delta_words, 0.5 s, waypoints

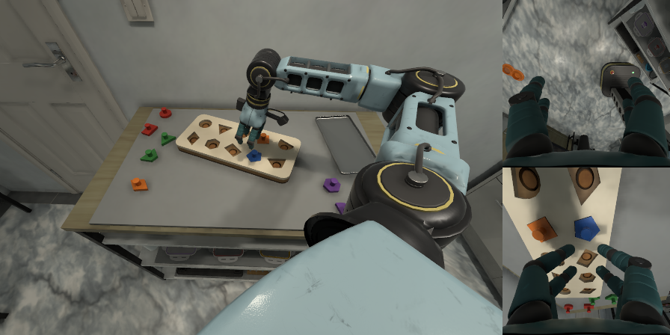R -6 426 460, -16 98 7, -39 0 -92, 30, tips 19 -23 131, 19 23 131, -19 23 131, -19 -23 131. L -532 299 -124, 0 100 0, 73 0 68, 112, tips 19 66 131, 19 -66 131, -19 -66 131, -19 66 131. Base. Head -43 51. Camera 546, 0 78 63, 100 0 0

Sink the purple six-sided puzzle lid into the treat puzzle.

R up 2 ccw 1 open 1t500500500i500500500m500500500r500500500 L right 0 B501502499
